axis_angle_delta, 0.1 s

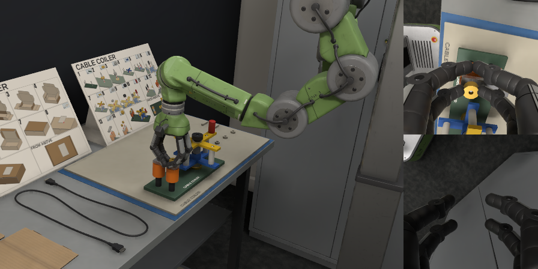R 117 -613 160, 0 1 -100, 65 -76 0, 36, tips 18 -26 147, 18 26 147, -18 26 147, -18 -26 147. L 416 202 123, 0 0 -100, 100 2 0, 0, tips 18 8 143, 18 -5 142, -18 -15 146, -18 16 146. Base. Camera -96 1259 737, 34 -85 -41, -91 -40 7

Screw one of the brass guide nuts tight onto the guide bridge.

right position: 0.0 0.0 0.0; index: 0.0 0.0 0.0; middle: 0.0 0.0 0.0; ring: 0.0 0.0 0.0
left position: 0.8 -0.2 0.0; rotation: 0.00 0.00 -1.00 26.5; thumb: 0.0 -0.2 -0.1; index: 0.0 0.3 -0.1; middle: 0.0 1.3 -0.5; ring: 0.0 -1.5 -0.6
base: 0.0 0.0 0.0
